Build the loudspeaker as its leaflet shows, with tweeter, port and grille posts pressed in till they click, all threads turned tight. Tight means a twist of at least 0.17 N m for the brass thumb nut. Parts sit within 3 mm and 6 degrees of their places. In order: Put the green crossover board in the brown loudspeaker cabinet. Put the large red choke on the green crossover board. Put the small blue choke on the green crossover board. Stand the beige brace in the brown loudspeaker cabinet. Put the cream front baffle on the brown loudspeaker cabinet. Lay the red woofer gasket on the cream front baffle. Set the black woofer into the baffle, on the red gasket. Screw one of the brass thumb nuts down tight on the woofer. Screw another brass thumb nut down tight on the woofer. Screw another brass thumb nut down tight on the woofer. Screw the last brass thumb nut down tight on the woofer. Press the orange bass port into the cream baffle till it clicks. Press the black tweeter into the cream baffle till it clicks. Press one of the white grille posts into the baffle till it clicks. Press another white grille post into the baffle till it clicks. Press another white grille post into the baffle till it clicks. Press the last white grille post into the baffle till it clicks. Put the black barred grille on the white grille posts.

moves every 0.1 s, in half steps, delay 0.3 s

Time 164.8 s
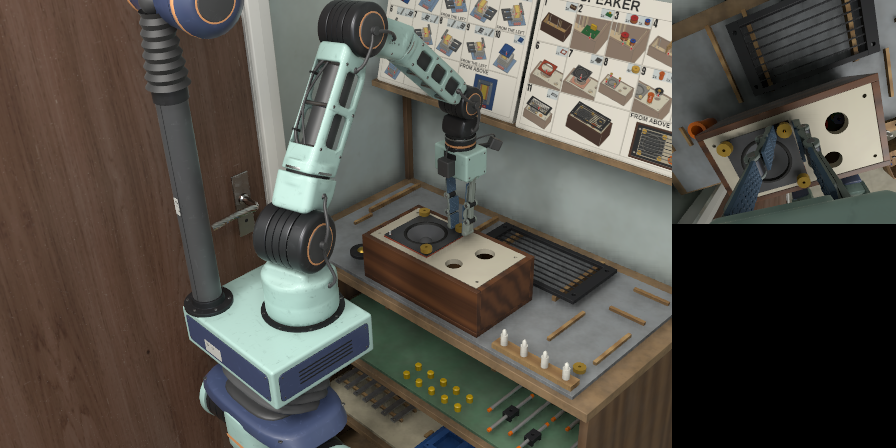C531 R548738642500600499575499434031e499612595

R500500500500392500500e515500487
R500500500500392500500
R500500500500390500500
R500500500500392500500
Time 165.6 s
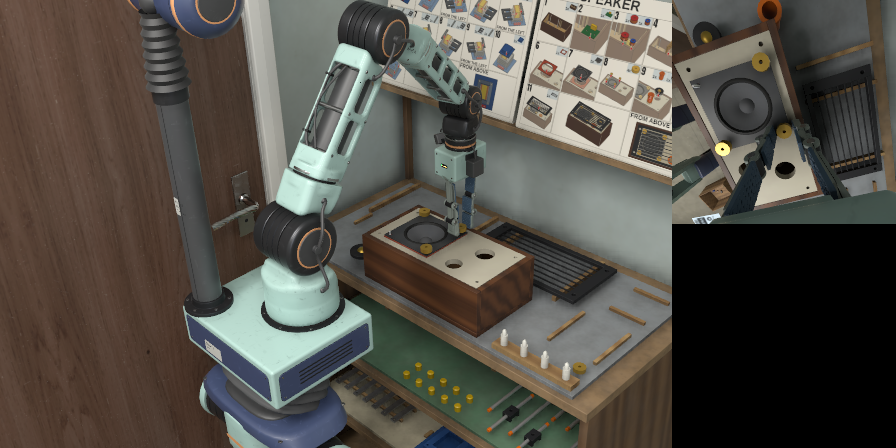C531 R547738642501600499562500578031e508612587

R500500500500392500500
R500500500502392501500
R500500500502396501500
R500500500500408500500
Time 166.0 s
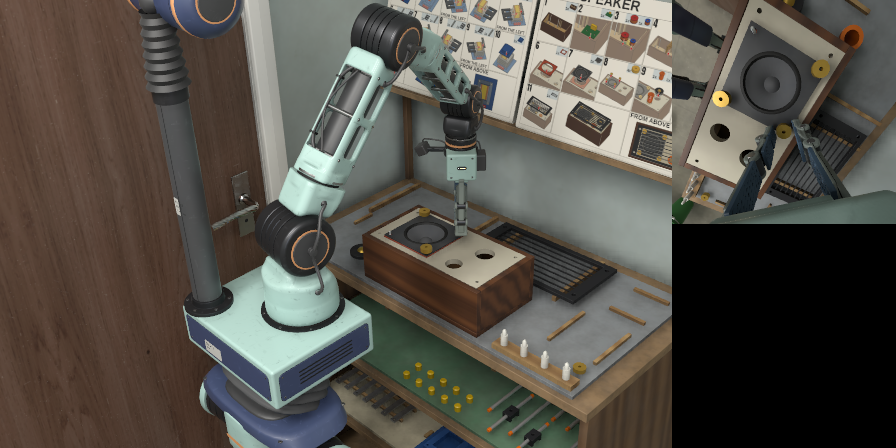C531 R547738642500600499487501599031e513613583

R498500499500432500488
R500500500500488500500
R501500498500542500500
R500500500500582500500
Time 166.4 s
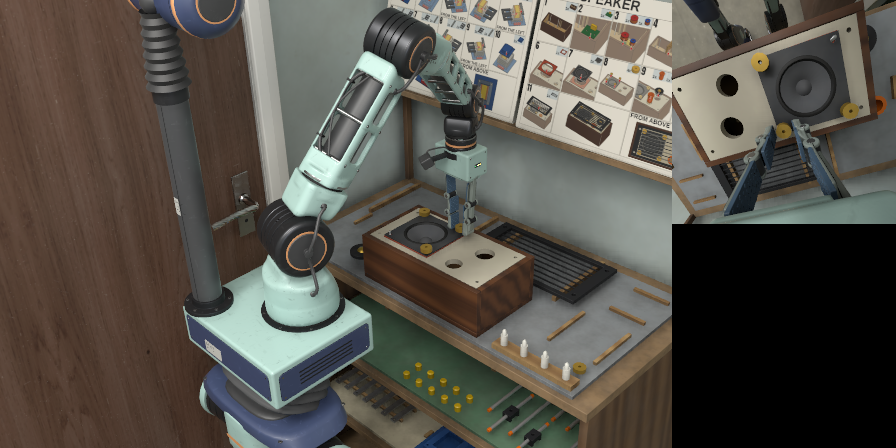C531 R547738642500600499428501569028e517615579

R500500500500600500500
R500500500500606500495
R500500500500608500500
R500500500500606500500
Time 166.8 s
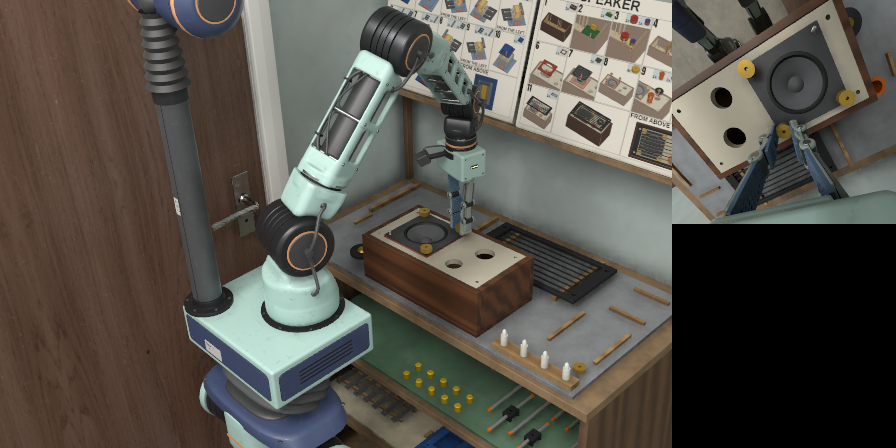C531 R547738642500600499471501596023e514614582

R500500500500610500500e471494525
R500500500498610499500
R500500500498606499500
R500500500500606500500
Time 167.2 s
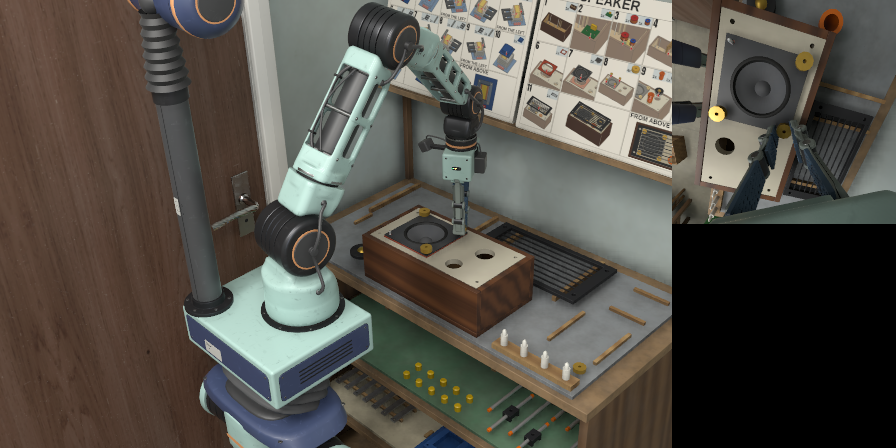C531 R547738642500600500558500581023e509613586

R500500500500606500500
R500500500500608500500
R500500500500608500500
R498500499500608500500
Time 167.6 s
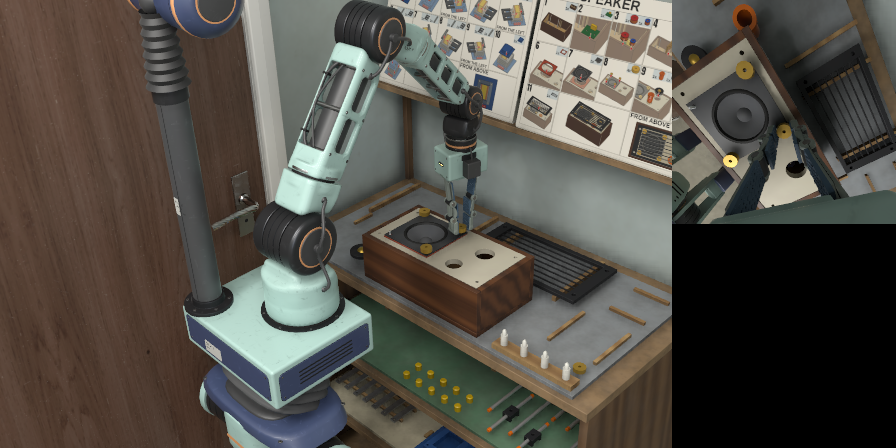C531 R548738642500600500599500515023e504612590

R498500499500608500500
R498500499499608502500
R498500499499606502500
R498500499500608500500
